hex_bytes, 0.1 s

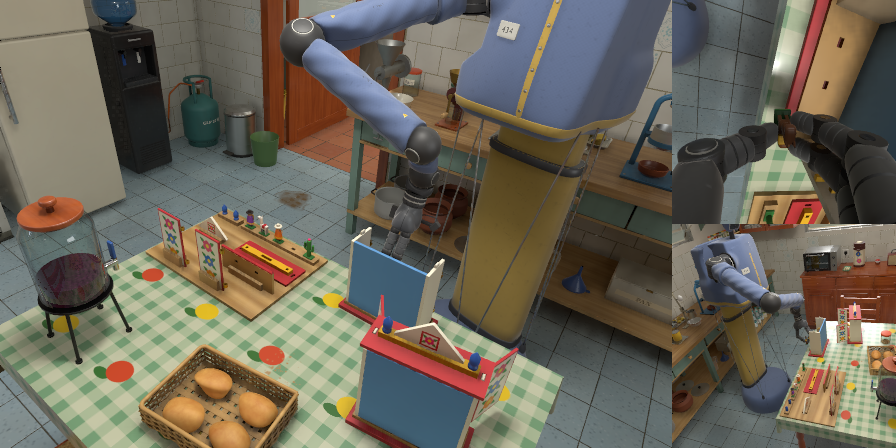R 201 773 1009, -19 97 -15, -42 -22 -88, 9, tips 0 -16 176, 15 16 178, -15 16 177. Base. Camera 880, 3 55 84, 100 -6 0

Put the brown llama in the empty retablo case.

7E08BA89182A7E589AFFF800800800800800800800800800800800800
